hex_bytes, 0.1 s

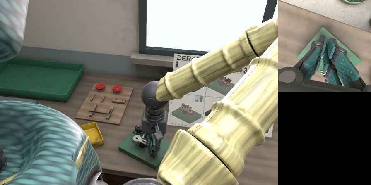R 45 802 707, 0 100 0, -99 0 16, 7. Camera 897, -1 62 78, 100 1 0

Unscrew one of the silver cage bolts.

7FD7DD8007FD7FE598FFF
